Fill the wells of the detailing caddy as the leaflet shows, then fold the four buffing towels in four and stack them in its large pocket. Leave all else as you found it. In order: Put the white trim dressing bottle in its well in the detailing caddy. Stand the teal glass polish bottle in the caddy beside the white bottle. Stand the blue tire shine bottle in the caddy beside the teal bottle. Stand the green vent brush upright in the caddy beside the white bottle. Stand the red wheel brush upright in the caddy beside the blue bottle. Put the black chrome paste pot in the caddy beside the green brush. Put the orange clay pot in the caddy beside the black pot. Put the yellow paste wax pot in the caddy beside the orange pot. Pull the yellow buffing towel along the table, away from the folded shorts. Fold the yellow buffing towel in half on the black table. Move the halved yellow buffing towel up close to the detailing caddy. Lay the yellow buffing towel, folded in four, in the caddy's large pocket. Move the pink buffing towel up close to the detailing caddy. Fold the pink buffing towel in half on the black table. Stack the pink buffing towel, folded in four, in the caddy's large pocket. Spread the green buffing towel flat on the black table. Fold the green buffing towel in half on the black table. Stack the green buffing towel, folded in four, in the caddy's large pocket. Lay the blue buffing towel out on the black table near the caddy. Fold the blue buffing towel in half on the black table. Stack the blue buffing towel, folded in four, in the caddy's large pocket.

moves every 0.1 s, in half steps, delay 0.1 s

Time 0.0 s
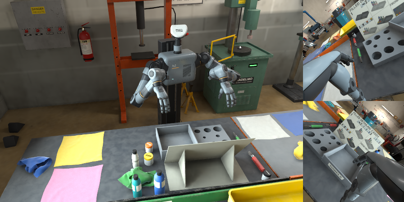C530 R515688565500600500535500406096t517487622i529606624m506607625r482607621e465710624 L622696586499600501465499594096t517513622i529394623m506393625r482393621e663688674

hold
B500500496
B500500486
B500500471
R497500500 B500500456
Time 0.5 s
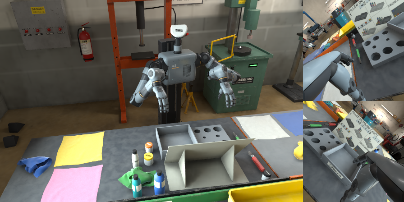C530 R512688566500600500533500406096t517487622i529606623m506607625r482607621e464710625 L619696584499600501468499595096t517513622i529394623m506393625r482393621e663688673

R494500501 L496500499 B500500445
L496500499 B500500436
R497500500 B500500430
L498498499 B500500427
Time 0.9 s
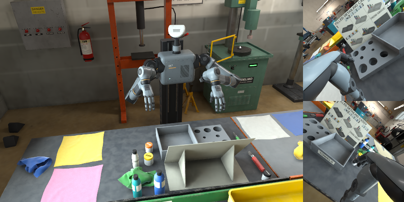C530 R489688573500600500516500401096t517487622i529606623m506607625r482607621e453710638 L598696573499600501484499599096t517513622i529394623m506393625r482393621e658688654

B500500426
L499500502 B500500428
B500500434
B500500441
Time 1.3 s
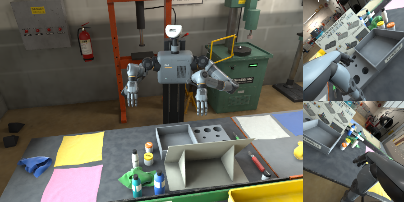C530 R463688588500600500494500400096t517487622i529606623m506607625r482607621e443710659 L569696563500600501506499600096t517513622i529394623m506393625r482393621e645688630

B500500451
R503500500 L503500500 B500500464
B500500478
B501500491
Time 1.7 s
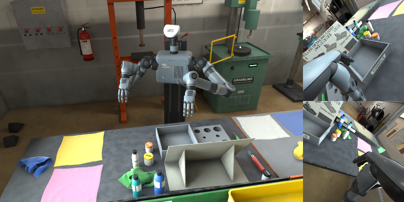C530 R449688600500600500481500402096t517487622i529606623m506607625r482607621e438710675 L551696561500600501520499598096t517513622i529394623m506393625r482393621e634688615

R504498498 L504500501 B507500499
B518500501
R499502494 B531500501
B543500500
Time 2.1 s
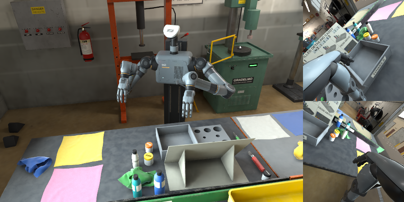C530 R448687596500600500480500402096t517487622i529606623m506607625r482607621e437710673 L550695557500600500521500598096t517513622i529394623m506393625r482393621e632688610

B553500500
L499502494 B559500500
B561500500
B561500500
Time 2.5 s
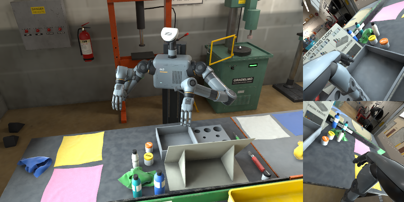C530 R443688572500600500480500402096t517487622i529606623m506607625r482607621e433710652 L545696533500600501521499598096t517513622i529394623m506393625r482393621e628688589

B559500500
B553500500
B545500500
B533500500
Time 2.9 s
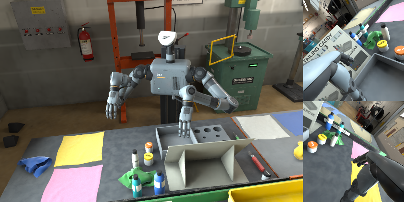C530 R438688547500600501480501402096t517487622i529606623m506607625r482607621e427710627 L540696508500600501521499598096t517513622i529394623m506393625r482393621e622688564

B520500500
B508500501
B501500510
B499500527
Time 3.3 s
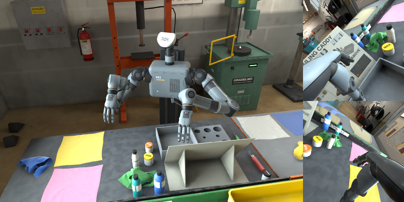C530 R437688540500600501480501402096t517487622i529606623m506607625r482607621e425710617 L538696501500600501520499598096t517513622i529394623m506393625r482393621e620688554

R503500500 L504500501 B499500546
B500500559
R505500497 B500500565
B500500566
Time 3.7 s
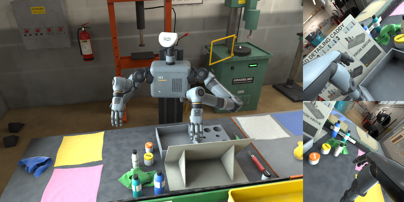C530 R452688528500600500494500400096t517487622i529606623m506607625r482607621e429710605 L558696504500600501506499600096t517513622i529394623m506393625r482393621e630688566

B500500561
B500500551
B500500536
B500500518
